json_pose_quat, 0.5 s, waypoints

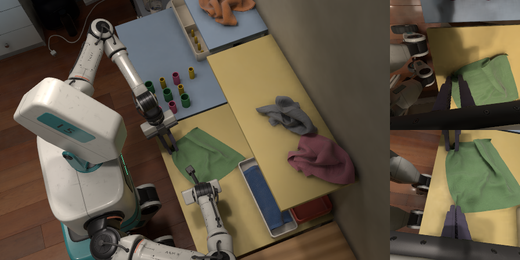R 348 -54 21, 0 41 -91, 100 0 0, 2. L 313 143 17, 12 -36 -92, 99 11 9, 17. Base. Camera 267 -600 1515, 9 46 -88, 93 -35 -9
{"right": {"position": [0.348, -0.054, 0.021], "rotation": [0.147, -0.691, -0.692, -0.148], "gripper": 0.002}, "left": {"position": [0.313, 0.143, 0.017], "rotation": [0.170, 0.659, 0.726, -0.094], "gripper": 0.017}, "base": [0.000, 0.000, 0.000]}

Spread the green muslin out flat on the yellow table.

{"right": {"gripper": 0.005}, "left": {"position": [0.313, 0.143, 0.016], "rotation": [0.170, 0.659, 0.727, -0.094], "gripper": 0.012}}
